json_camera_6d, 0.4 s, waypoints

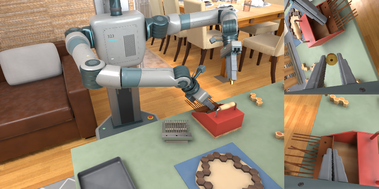R 315 54 959, 64 47 61, 39 48 -79, 2. L 429 -76 997, -1 99 -12, -3 12 99, 29. Camera 653, -7 -84 -55
{"right": {"position": [0.315, 0.054, 0.959], "rotation": [0.660, -0.741, -0.121, 0.392, 0.478, -0.786], "gripper": 0.002}, "left": {"position": [0.429, -0.076, 0.997], "rotation": [-0.999, -0.012, -0.034, -0.035, 0.118, 0.992], "gripper": 0.029}}

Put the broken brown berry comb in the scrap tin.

{"right": {"position": [0.288, 0.013, 0.938], "rotation": [0.670, -0.725, -0.159, 0.346, 0.494, -0.798], "gripper": 0.000}, "left": {"position": [0.429, -0.076, 0.998], "rotation": [-0.999, -0.011, -0.033, -0.034, 0.118, 0.992], "gripper": 0.023}}
